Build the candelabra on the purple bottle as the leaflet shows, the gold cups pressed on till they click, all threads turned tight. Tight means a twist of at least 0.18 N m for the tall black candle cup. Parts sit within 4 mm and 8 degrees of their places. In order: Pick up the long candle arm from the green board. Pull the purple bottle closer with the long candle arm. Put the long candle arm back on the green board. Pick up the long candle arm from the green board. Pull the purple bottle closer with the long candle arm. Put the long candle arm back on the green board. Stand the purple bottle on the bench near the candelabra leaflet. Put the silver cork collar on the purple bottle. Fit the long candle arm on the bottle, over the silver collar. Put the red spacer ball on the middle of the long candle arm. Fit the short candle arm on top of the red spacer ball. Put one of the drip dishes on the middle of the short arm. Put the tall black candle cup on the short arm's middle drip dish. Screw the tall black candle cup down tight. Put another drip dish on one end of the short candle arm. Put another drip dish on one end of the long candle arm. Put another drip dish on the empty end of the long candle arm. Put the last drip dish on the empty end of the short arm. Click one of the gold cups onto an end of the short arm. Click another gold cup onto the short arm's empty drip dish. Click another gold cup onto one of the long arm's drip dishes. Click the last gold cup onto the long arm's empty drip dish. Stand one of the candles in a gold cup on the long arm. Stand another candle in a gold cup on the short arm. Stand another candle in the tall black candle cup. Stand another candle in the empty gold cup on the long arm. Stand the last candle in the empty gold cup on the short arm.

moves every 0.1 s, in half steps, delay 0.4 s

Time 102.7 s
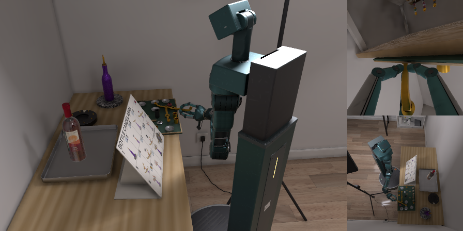C531 R510719628409498541472429435008t500488652i511507652m491505652e553719528

R497440503498498504500t500518490i478488486m519489487
R494442500497498503500t500520488i476487483m521488484
R489442500496498504500t500522487i474485481m523486482
R483442499491500508500
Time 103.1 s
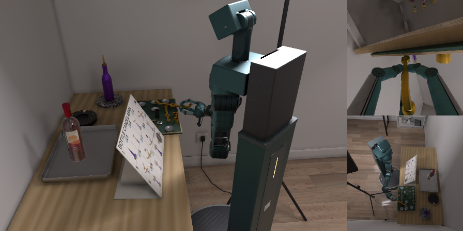C531 R511712628409498541473429435008t500488652i511507652m491505652e553718529

R467440500484500512500
R452440501477500516500
R431444505467500523500
R413456507458500526500
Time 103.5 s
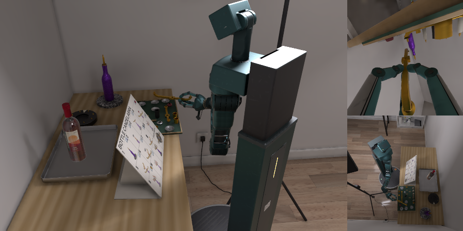C531 R509700628409497540475426437007t500488652i511506652m491505652e553717534

R401466505452500525500
R398472502448502524500
R398476497447506520500
R397480492447508517500
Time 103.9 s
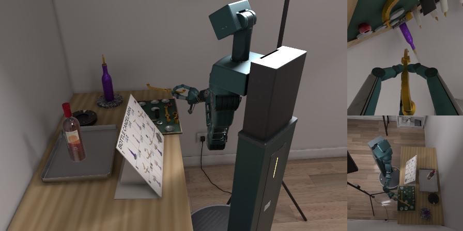C531 R498688629409493542485413453007t500488652i511506652m491505652e551714540

R397484484447510514500
R397488478444512511500
R399492468445514505500
R401494461445516502500i474486481m522487483
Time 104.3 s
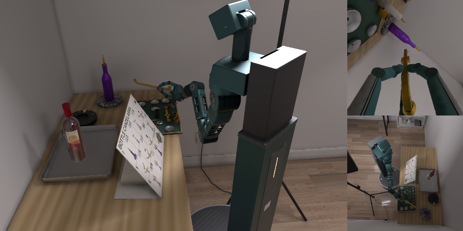C531 R477683629412495547499401488007t500488652i511506652m491505652e542710549

R405498457448518500500
R408504460455518499500
R416514475468514498500
R428522493482508498500
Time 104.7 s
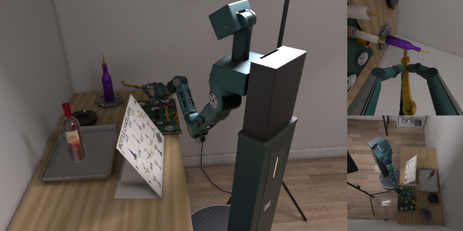C531 R455682624417509554506404526007t500488652i511506652m491505651e529704553

R449522507
R467518509
R484510507
Rt500523486i473486481m522487484
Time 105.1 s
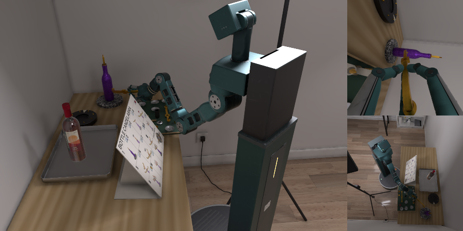C531 R437684618424527559510415552007t500488652i511506652m491505651e515697554

hold
hold
hold
R484500509501498501500
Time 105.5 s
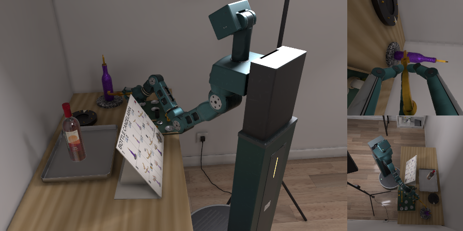C531 R431687619424528559510416553007t500488652i511506652m491505651e511695554

R470500520501496501500
R458500528503494503500
R454500532503494503500
R452500531i473486481m521487485
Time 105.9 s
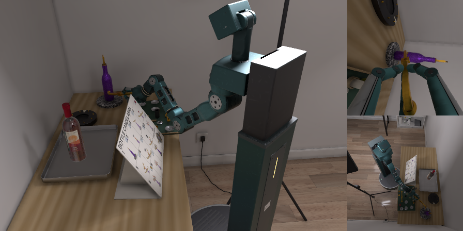C531 R431687619424528558510416553007t500488652i511506652m491505651e511695554

R455500531503502500500
R455500531501504499500
R457500530500504500500
R467500526500504500500
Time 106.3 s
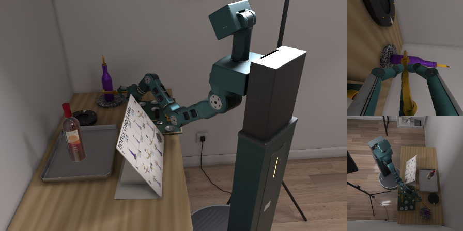C531 R422687626421525556509415552007t500488652i511506652m491505651e508689557

R480500519500506500500i473486481m521487485
R491498514499506501500i473486481m521487485
R500500511500506503500t499523486i473486481m521487485
R505500509501506501500t499523486i473486481m521487485
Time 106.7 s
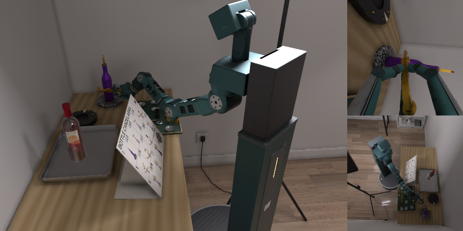C531 R412688632422525558510415551007t500488652i511506652m491505651e502680561

R507500507500506500500t499523486i473486480m521487485
R507500507499506501500t499523486i473486480m521487485
R507500507499506501500t499523486i473486480m521487485
R507500507501506501500t499523486i473486480m521487485
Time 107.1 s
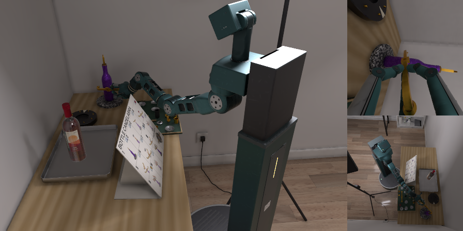C531 R411688635425525561513415551007t500488652i511506652m491505652e500676562

R505500506501506501500t499523486i473486480m521487485
R503500503500504500500t499523486i473486480m521487485
R500498500499504499500t499523486i473486480m521487485
R500498500500506497500t499523486i473486480m521487485
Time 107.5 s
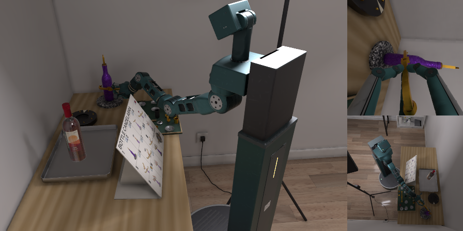C531 R412688637427525564516415551007t500488652i511506652m491505652e500676562

R500500500500506497500t499523486i473486480m521487485
R500500500501506499500t499523486i473486480m521487485
R500500500500506500500t499523486i473486481m521487485
R500500500499506499500t499523486i473486481m521486485
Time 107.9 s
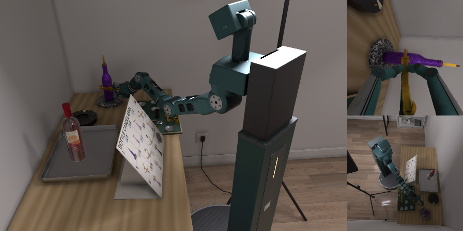C531 R413688637430525566517415550007t500488652i511506652m491505652e500676562

R500498500500506497500t499523486i473486480m521486485
R500498500500506497500t499523486i473487481m521486485
R500498500501506499500t499523486i473487481m521486485
R500498500500506497500t499523486i473487481m521486485
